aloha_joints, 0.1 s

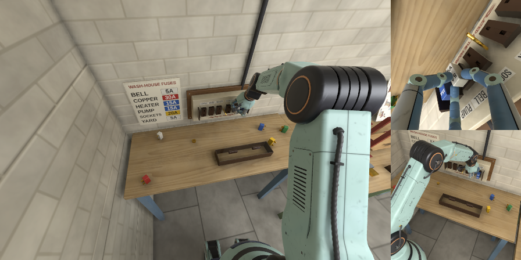R joints 8 34 81 14 32 -28, 673 -70 1011, 45 5 -89, 88 15 45, 21, tips 0 -15 143, 19 9 145, -19 8 146. Torso joints 286. Base. Head -3 48. Camera 51 207 1535, 67 -3 -75, -4 -100 0
[0.146, 0.598, 1.413, 0.249, 0.565, -0.487, 0.15, 0.000, -0.015, 0.143, 0.019, 0.009, 0.145, -0.019, 0.008, 0.146, 0.286, 0.000, 0.000, 0.000, -0.044, 0.842]

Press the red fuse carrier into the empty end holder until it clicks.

[0.151, 0.563, 1.446, 0.253, 0.567, -0.494, 0.15, 0.000, -0.015, 0.143, 0.018, 0.009, 0.145, -0.019, 0.008, 0.146, 0.286, 0.000, 0.000, 0.000, -0.044, 0.842]
